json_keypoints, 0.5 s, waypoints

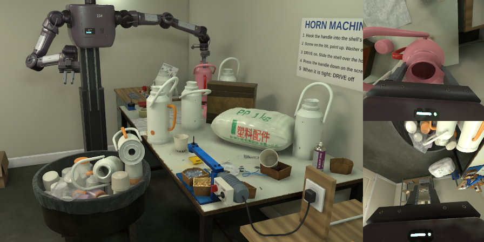R 501 -245 367, 67 -23 -71, 31 95 -2, 24. L 99 843 336, 0 2 -100, -90 43 1, 83. Base. Camera 2402 -523 712, -85 43 -30, 45 89 0
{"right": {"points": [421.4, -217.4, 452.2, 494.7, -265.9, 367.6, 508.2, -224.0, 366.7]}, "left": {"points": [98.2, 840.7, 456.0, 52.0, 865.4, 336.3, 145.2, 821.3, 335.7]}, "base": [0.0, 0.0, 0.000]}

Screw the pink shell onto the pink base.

{"right": {"points": [421.3, -217.6, 452.2, 494.6, -266.0, 367.5, 508.1, -224.2, 366.7]}, "left": {"points": [91.8, 842.0, 428.4, 48.3, 861.0, 308.7, 136.0, 829.1, 308.1]}, "base": [-0.1, -0.1, 0.000]}
